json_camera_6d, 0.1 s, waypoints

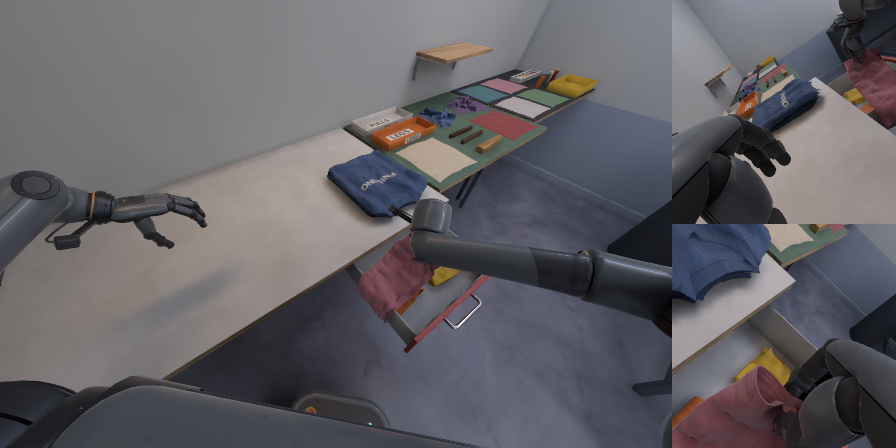R 248 75 682, -10 72 69, 74 -41 54, 0, tips 16 46 121, 24 55 125, 6 55 125, -13 49 121. L -366 19 553, 25 58 77, -75 62 -22, 70, tips 17 -4 124, 27 -90 125, 6 -90 125, -16 -90 121. Base. Head 9 49. Camera 1437, 0 -66 -75
{"right": {"position": [0.248, 0.075, 0.682], "rotation": [-0.665, -0.562, 0.492, 0.740, -0.407, 0.535], "gripper": 0.000, "thumb": [0.016, 0.046, 0.121], "index": [0.024, 0.055, 0.125], "middle": [0.006, 0.055, 0.125], "ring": [-0.013, 0.049, 0.121]}, "left": {"position": [-0.366, 0.019, 0.553], "rotation": [0.611, 0.524, -0.594, -0.750, 0.622, -0.224], "gripper": 0.070, "thumb": [0.017, -0.004, 0.124], "index": [0.027, -0.090, 0.125], "middle": [0.006, -0.090, 0.125], "ring": [-0.016, -0.090, 0.121]}, "base": [0.000, 0.000, 0.000], "head": [0.150, 0.849]}

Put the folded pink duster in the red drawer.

{"right": {"position": [0.248, 0.075, 0.682], "rotation": [-0.664, -0.562, 0.492, 0.740, -0.407, 0.535], "gripper": 0.000, "thumb": [0.022, 0.073, 0.105], "index": [0.022, 0.034, 0.114], "middle": [0.006, 0.044, 0.119], "ring": [-0.013, 0.049, 0.121]}, "left": {"position": [-0.366, 0.019, 0.552], "rotation": [0.610, 0.534, -0.585, -0.755, 0.616, -0.225], "gripper": 0.070, "thumb": [0.017, -0.004, 0.124], "index": [0.027, -0.090, 0.125], "middle": [0.006, -0.090, 0.125], "ring": [-0.016, -0.090, 0.121]}, "base": [0.000, 0.000, 0.000], "head": [0.158, 0.843]}
